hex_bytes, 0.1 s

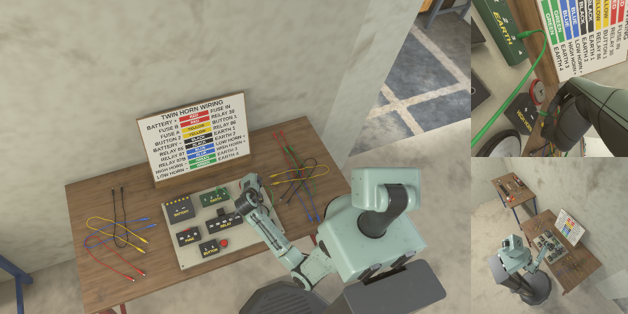R 148 1498 834, 56 79 25, -35 -5 93, 0, tips 23 43 129, 25 65 131, 8 54 76, -14 52 67. Base. Camera 1574, 2 83 56, 100 -3 0

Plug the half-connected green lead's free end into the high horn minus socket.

7FE80C82780E7C67F8FF7800800800800800800800800800800800800800800800
